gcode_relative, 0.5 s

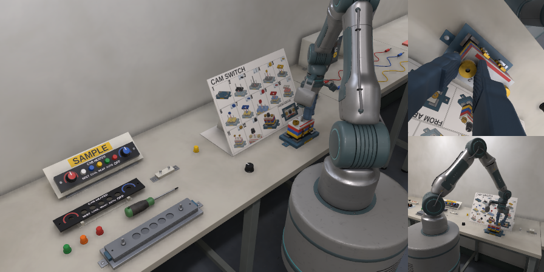R 438 -246 91, -8 11 -99, -53 84 13, 23. Base. Camera -475 775 956, 69 -42 -59, -52 -86 0

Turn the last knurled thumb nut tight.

G91 G1 X11.8 Y-0.6 Z-0.2 A-0.3 B-0.4 C-59.1 S14.8
